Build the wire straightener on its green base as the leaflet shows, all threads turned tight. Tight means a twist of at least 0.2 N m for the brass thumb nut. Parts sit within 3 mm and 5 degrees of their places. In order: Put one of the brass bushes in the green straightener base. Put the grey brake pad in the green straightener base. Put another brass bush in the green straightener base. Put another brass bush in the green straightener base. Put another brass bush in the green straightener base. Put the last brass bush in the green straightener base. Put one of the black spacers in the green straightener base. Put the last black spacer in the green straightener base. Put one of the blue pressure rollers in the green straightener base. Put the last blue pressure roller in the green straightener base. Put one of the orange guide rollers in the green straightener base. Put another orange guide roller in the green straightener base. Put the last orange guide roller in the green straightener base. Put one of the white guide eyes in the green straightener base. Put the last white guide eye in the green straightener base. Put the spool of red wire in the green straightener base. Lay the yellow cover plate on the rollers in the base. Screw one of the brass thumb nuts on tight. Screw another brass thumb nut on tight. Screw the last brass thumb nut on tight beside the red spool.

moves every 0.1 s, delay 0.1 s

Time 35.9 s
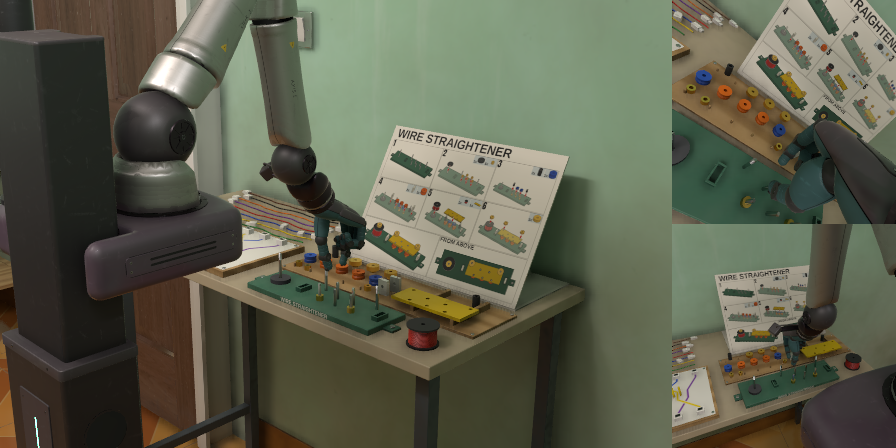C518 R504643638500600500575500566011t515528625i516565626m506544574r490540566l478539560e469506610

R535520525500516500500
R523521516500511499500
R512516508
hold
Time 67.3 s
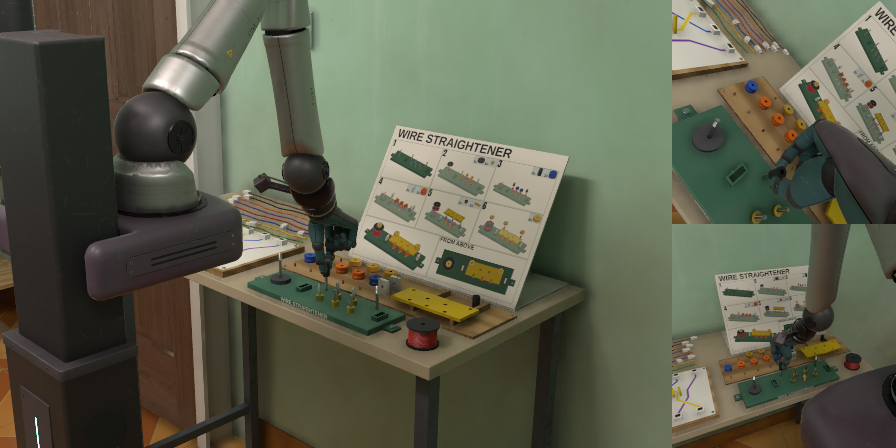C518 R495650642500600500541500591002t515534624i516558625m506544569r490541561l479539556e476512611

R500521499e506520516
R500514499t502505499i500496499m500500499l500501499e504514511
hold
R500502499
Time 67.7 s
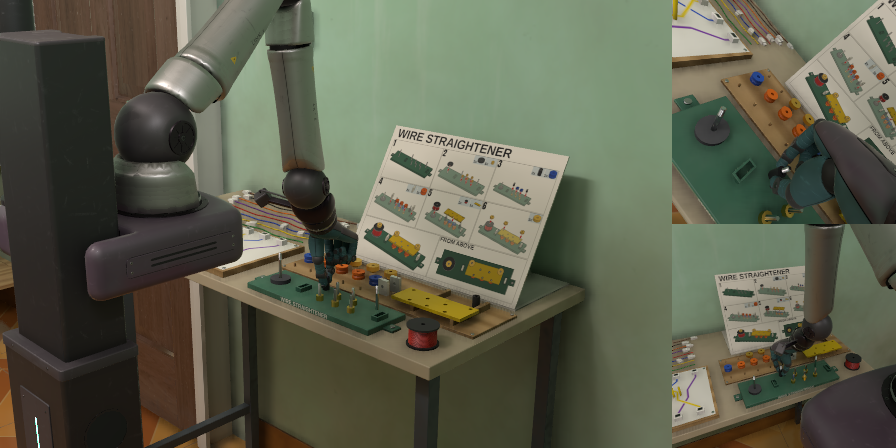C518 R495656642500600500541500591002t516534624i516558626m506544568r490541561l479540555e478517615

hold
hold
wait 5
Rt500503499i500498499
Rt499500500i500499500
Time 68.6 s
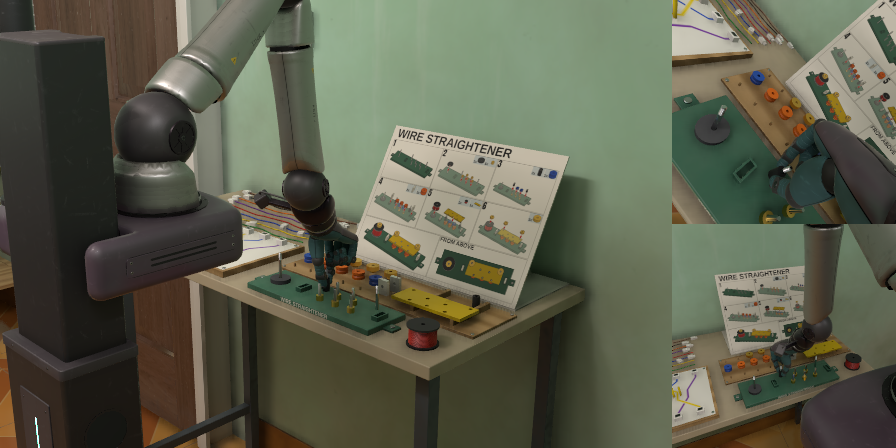C518 R495656642500600500541500591002t516534625i516559626m506544568r490541561l478540555e478517615

Rt500498500i500502500
Rt500496500i499504500
Rt500494500i499507500m500500502r500500501l500500501
Rt500496500r500500502l500500502
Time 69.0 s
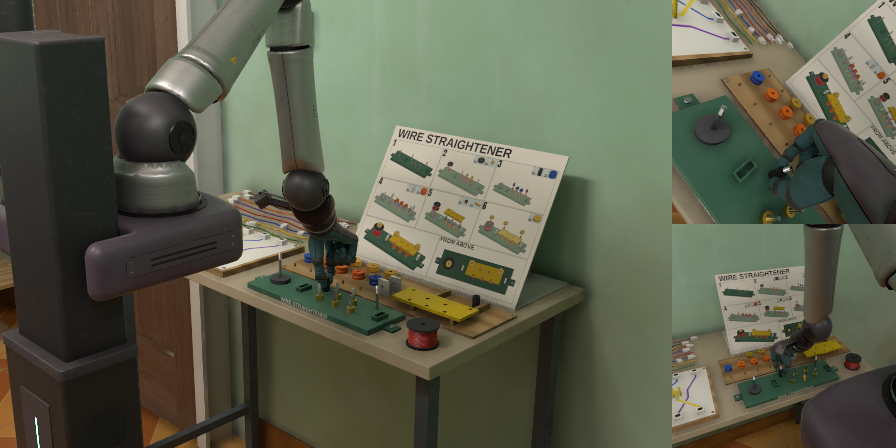C518 R495656642500600500541500591008t516530625i515562626m506544569r490541561l478540555e478517615

Ri500503500m500500502r500499503
Rt499500500m500500502r500499503l500500502
R499497499m500500502r500500502
R499493499m500500502r500500502l500500501
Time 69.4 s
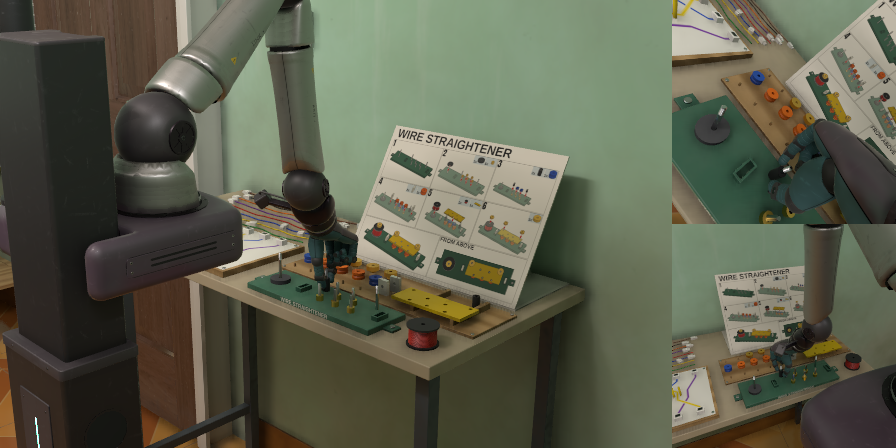C518 R495656642500600500541500591011t515528625i515565626m506544572r490540565l478540558e478517615

R500488499m500500502l500500501
R502485499500501500500m500500502
R512483496500502500500l501499502
R526484492500504501500l501499501
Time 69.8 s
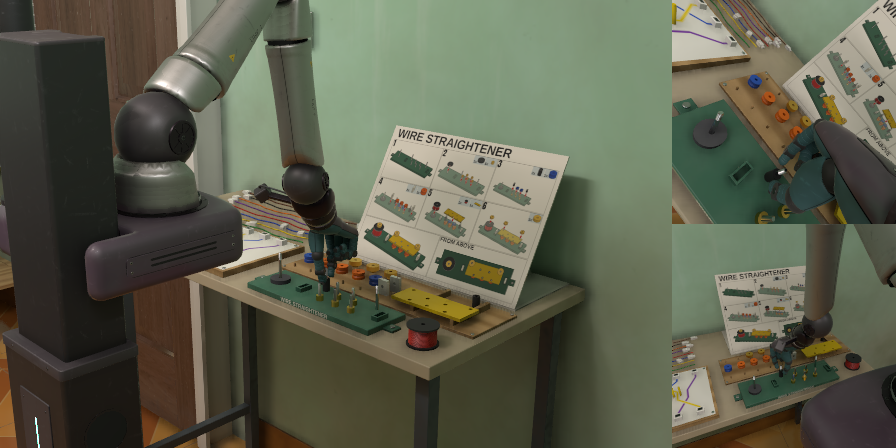C518 R496652642500600500541500591011t515528625i515566626m506543574r490540566l478540559e477513612

R543486487500506501500
R556490484500508500500
R564493482500510500500
R568495481500510500500
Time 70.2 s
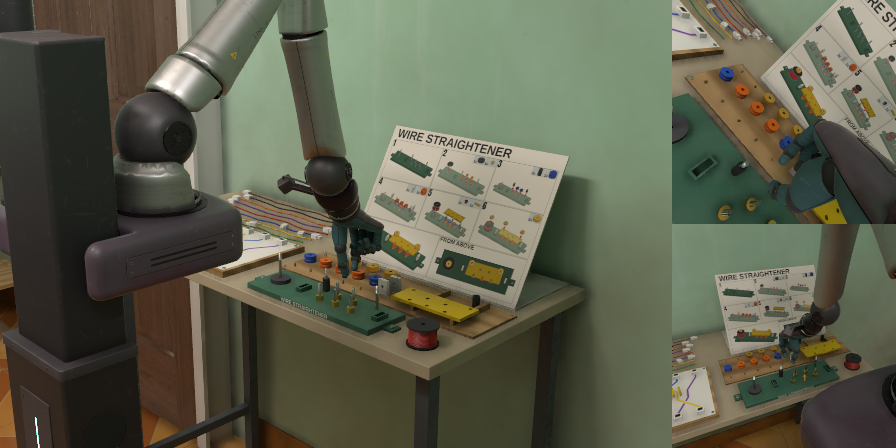C518 R511648639500600500548500588011t515528625i515566626m506543574r490540566l479539559e484511603

R569497480500510500500
R570498479500510500500
R570499479500511499500
R570501480500511499500e531515467
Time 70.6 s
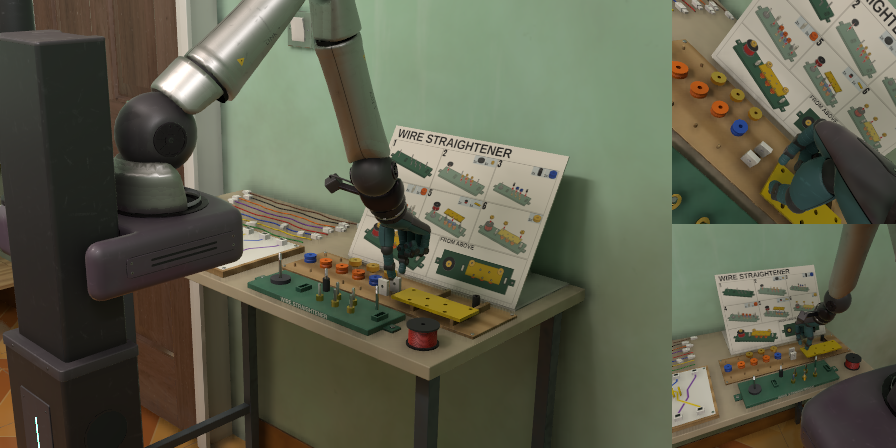C518 R534648633499600500558501582011t515528625i515566626m506543574r490540566l479539559e495513592

R569502480501511499500e531518465
R568504481501510500500e533522460
R561505482500509500500e531524460
R549506485500507499500e526523466
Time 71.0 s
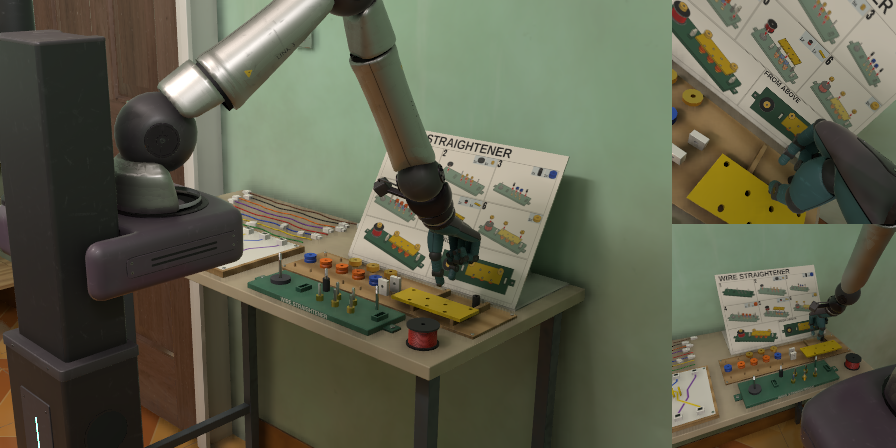C518 R555649627499600500566501575011t515528625i515566626m506543574r490540566l479539559e506520580

R533505490500505499500e518518476
R518503494
hold
R502500499
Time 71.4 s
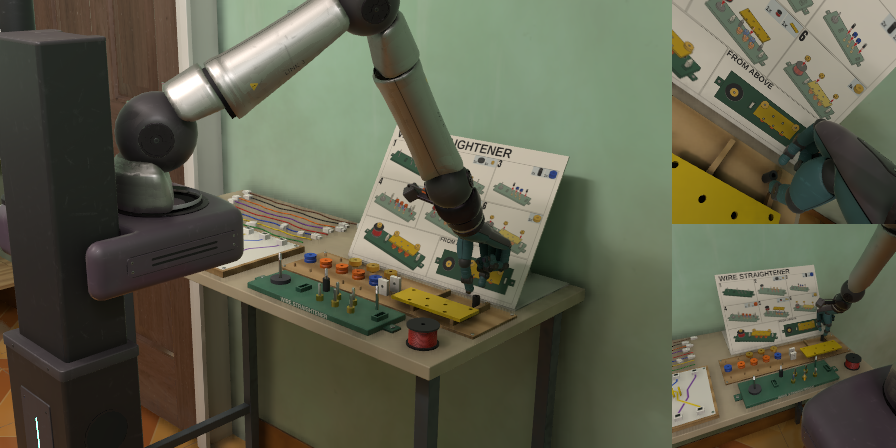C518 R564651625500600500570500572011t515528625i515566626m506543574r490540566l479539559e510524573

hold
hold
hold
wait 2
R498499500
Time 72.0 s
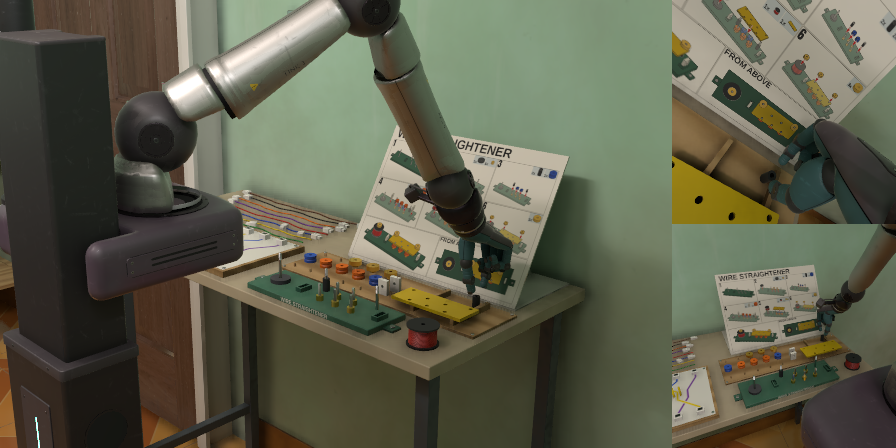C518 R564651625500600500570500572011t515528625i515566626m506543574r490540566l479539559e510524574

hold
hold
hold
hold
R499507500
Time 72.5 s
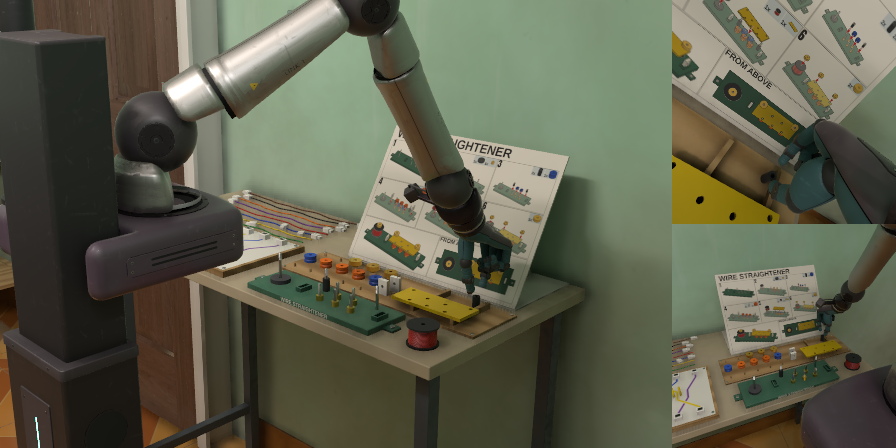C518 R564651625500600500569500572011t515528625i515566626m506543574r490540566l479539559e510524574

R499514500
R499518500
R500517500
R500511500
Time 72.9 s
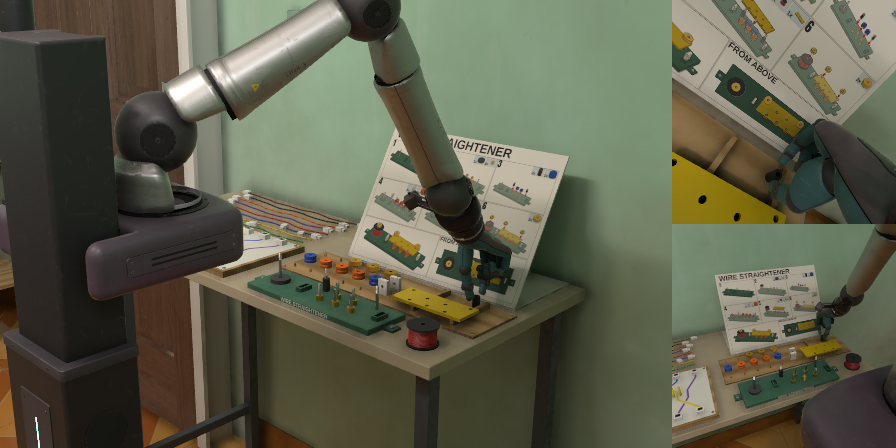C518 R563656625500600500570500572011t515528625i515566626m506543574r490540566l479539559e511527578

hold
hold
hold
R499500499
hold
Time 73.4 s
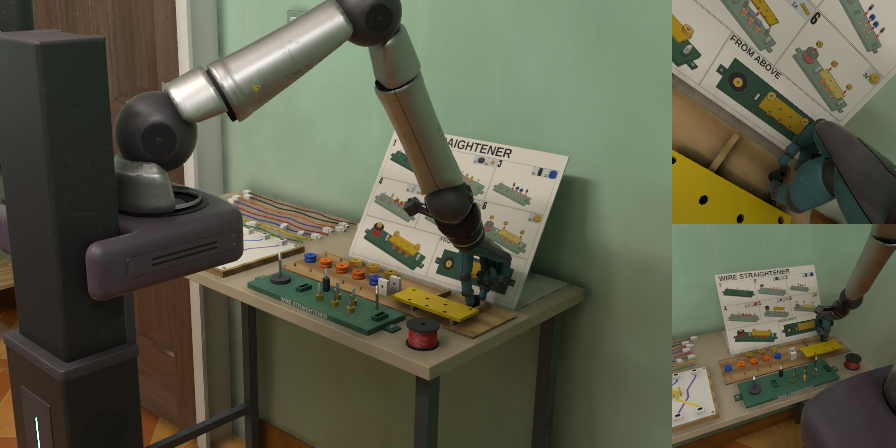C518 R564657625500600500570500572011t515528625i515566626m506543574r490540566l479539559e511528579

hold
hold
R499499498
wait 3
Rt500506500i500494500
hold
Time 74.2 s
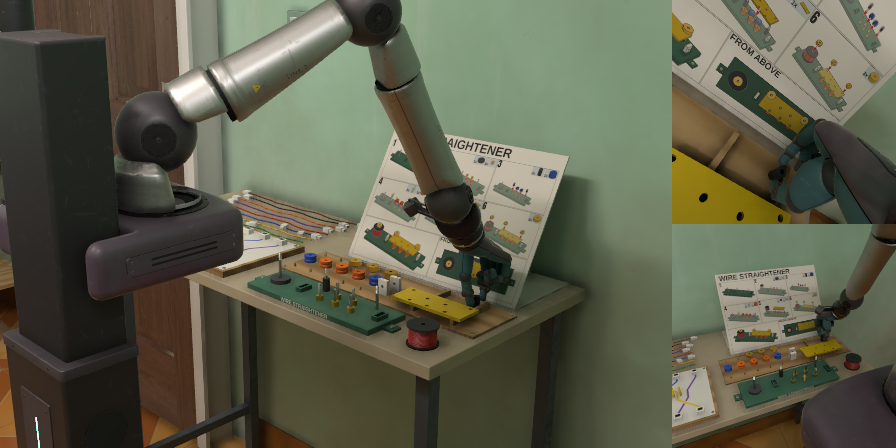C518 R564657625500600500569500572009t515529625i515564626m506543574r490540566l479539559e511528579

Rt500506500i500493500
Rt500505500i501493500
Rt500502500i501496500
Rt501505498i501494498m500500499r500500499l500500499
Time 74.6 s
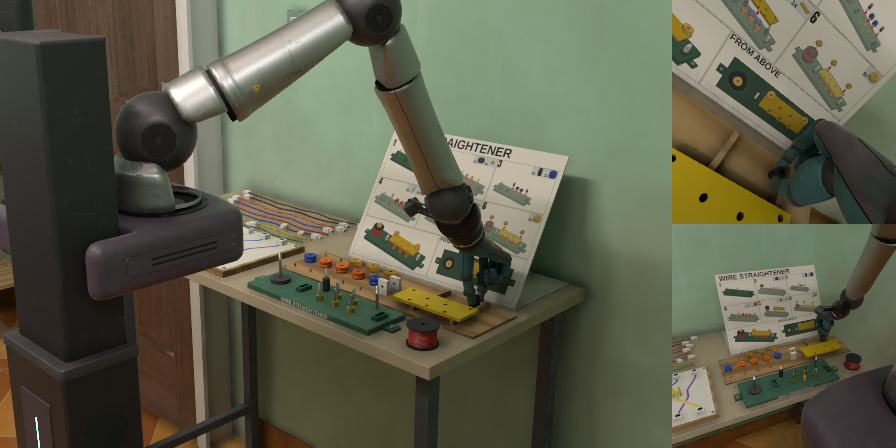C518 R564657625500600500570500572002t515534625i516559627m506543574r490540566l479539559e511528579

Rm500500497r500500497l500500498
R499495499t501509498i501493498l500500497
R497489499t500508498m500500497r500500497
R487482498
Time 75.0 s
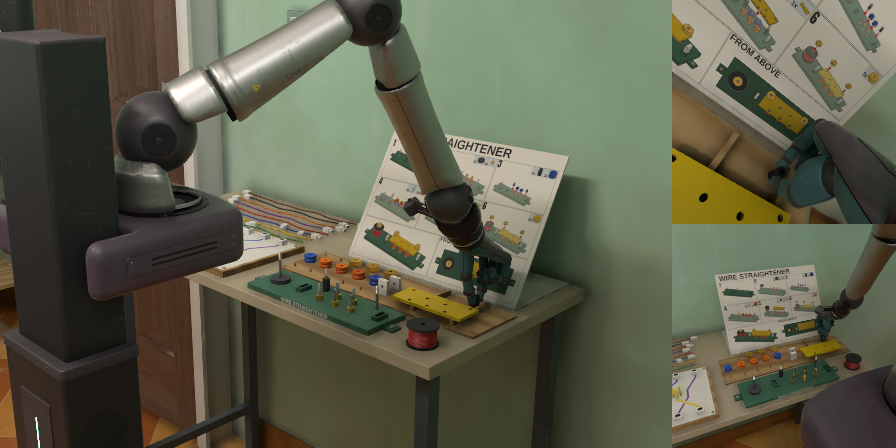C518 R564656625500600500570500572001t515535625i516558626m507544571r490540563l479539557e511527578

R474477498i501492498m500500497r500501498l500501498
R456475497
R442475494
R433477492
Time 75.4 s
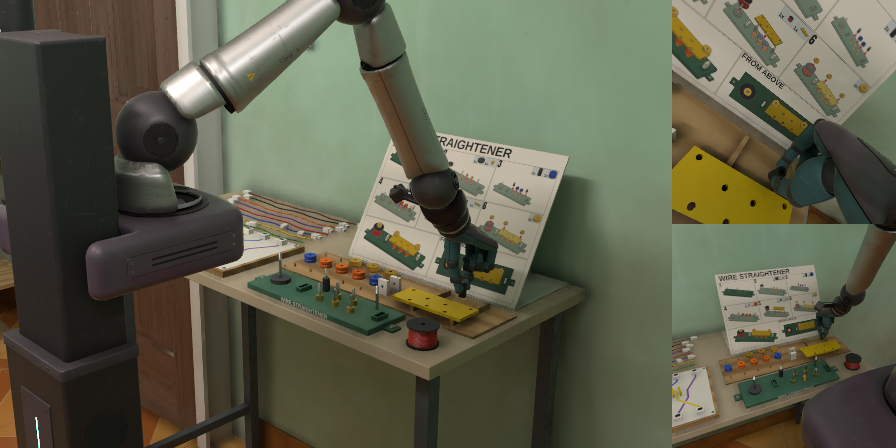C518 R552649624500600500569500572001t514535625i516558627m507544568r490541561l478540555e502517584

R429480491
R428483491
R430487492
R441493493t502507499
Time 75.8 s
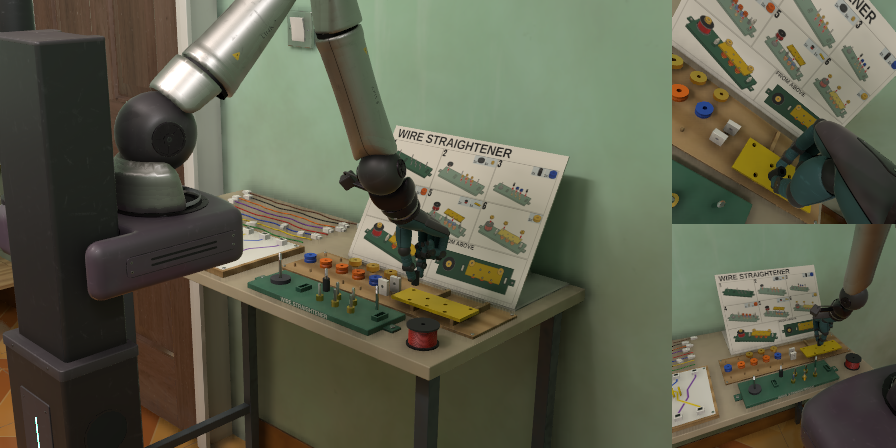C518 R530643621500600500570500572001t514535625i516558627m507544568r490541561l478540555e488507593

R455498494
R473501495
R486501497
hold
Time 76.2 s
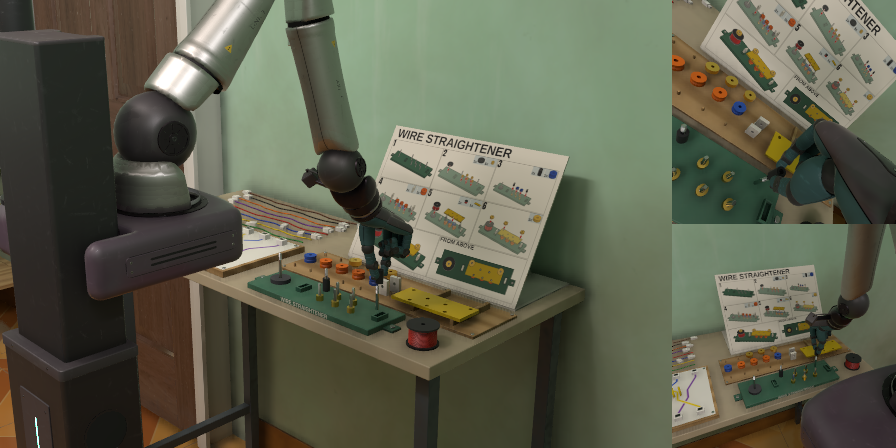C518 R519643620500600500570500572001t515534625i516558626m507544568r490541561l478540555e483506597

hold
hold
R500500500
R501502500
R501505500
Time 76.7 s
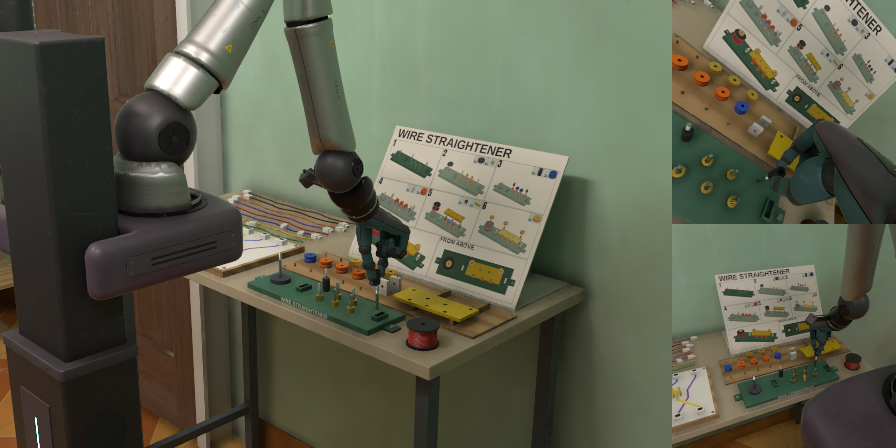C518 R518643620500600500570500572001t515534625i516558626m507544568r490541561l478540555e483506597

R500508499
R500511499
R500515499
R500519499e509519515
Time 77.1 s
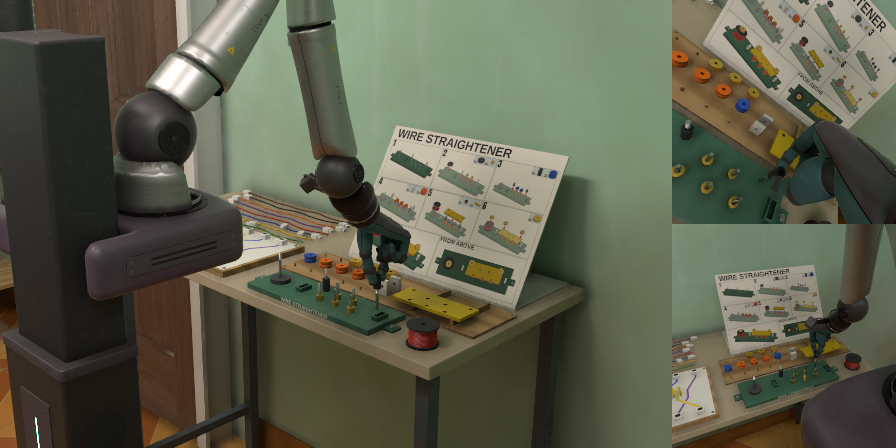C518 R519647620500600500570500572001t515534625i516558626m507544568r490541561l478540555e485509599

R499523499
R499523499
R500521499
R500514499
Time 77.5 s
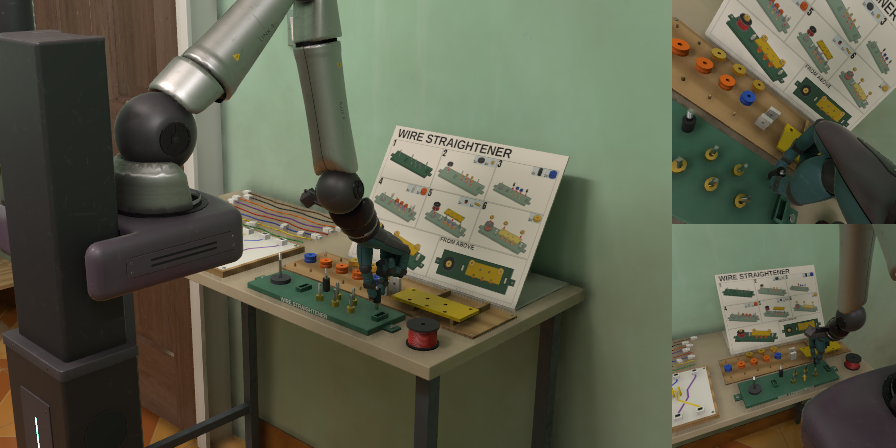C518 R519653620500600500570500572001t515534625i516558626m507544568r490541561l478540555e488515604

hold
hold
hold
hold
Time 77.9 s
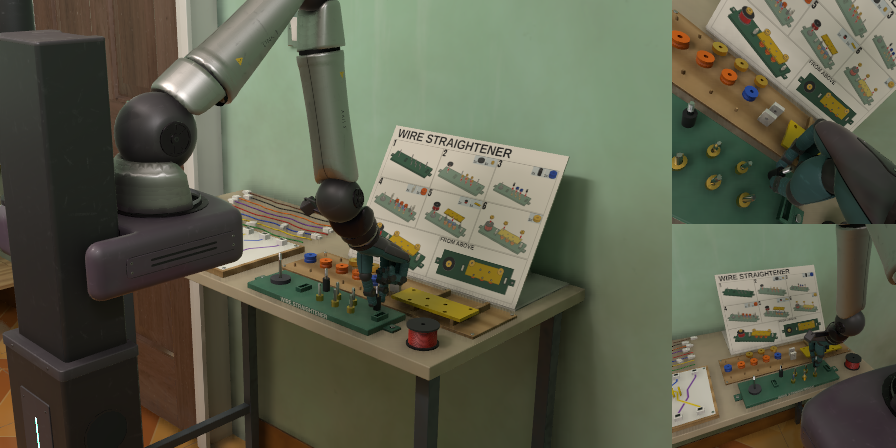C518 R519655620500600500570500572001t515534625i516558626m507544568r490541561l478540555e489517605

hold
hold
R500500499
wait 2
Rt500504499i500497499
Rt499500500i500501500
Rt500498500i500502500
Rt500496500i499504500
R500500499t500491499i499510499m500500502r500500501l500500501
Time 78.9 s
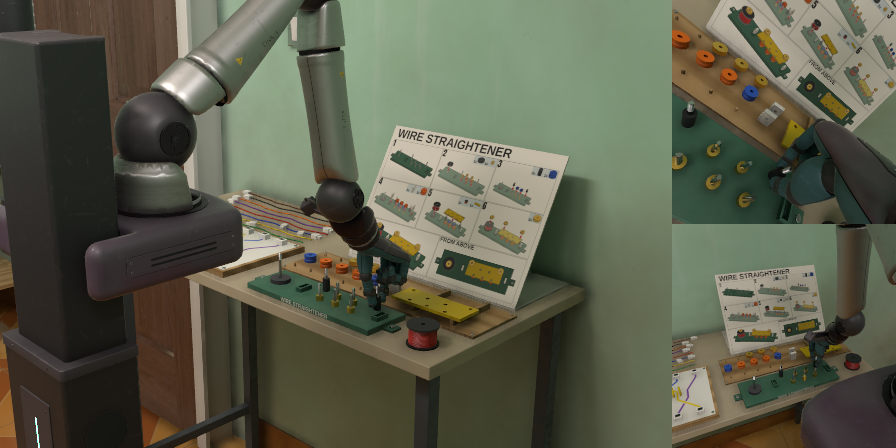C518 R519655620500600500570500572004t515532626i516559626m507544568r490541561l478540555e489517605

Rt500489499i499513499r500500502l500499502
Rt500492499i500509499m500500502l501498503
Rt500497500m500500502r500500502
Rm500500502r500500502l500500502
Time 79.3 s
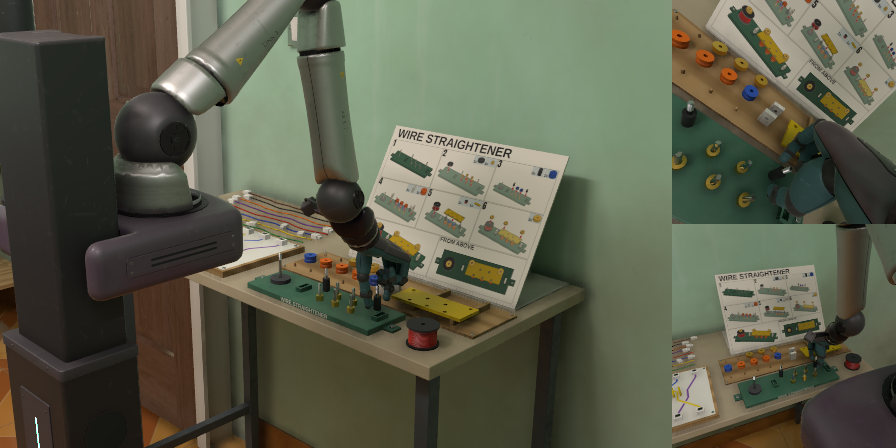C518 R519656620500600500570500572020t515522625i515571625m507544570r491541563l479539557e489518605

Rm500500502
R500497499i500499500m500500502r499500502l500500501
R499493499m500500502l500500501
R499487499
R499482499
